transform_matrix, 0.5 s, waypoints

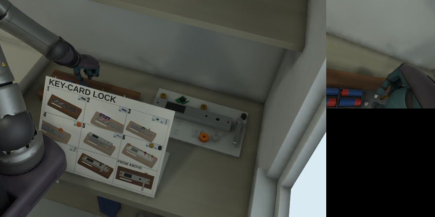R 501 98 927, 0 -3 -100, 96 -28 1, 7, tips 15 31 124, 15 63 126, 6 43 72, -10 40 62, -21 39 58. Base. Camera -358 -563 1938, 63 26 -73, 46 -88 9
matrix: 0.275 0.961 0.004 0.501 0.961 -0.275 -0.027 0.098 -0.024 0.011 -1.000 0.927; gripper: 0.007; thumb: 0.015 0.031 0.124; index: 0.015 0.063 0.126; middle: 0.006 0.043 0.072; ring: -0.010 0.040 0.062; little: -0.021 0.039 0.058
base: 0.000 0.000 0.000

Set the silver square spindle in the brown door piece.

matrix: 0.831 0.556 -0.002 0.525 0.556 -0.831 -0.011 -0.050 -0.008 0.008 -1.000 0.932; gripper: 0.006; thumb: 0.015 0.032 0.124; index: 0.015 0.062 0.126; middle: 0.006 0.043 0.074; ring: -0.010 0.040 0.066; little: -0.021 0.040 0.059
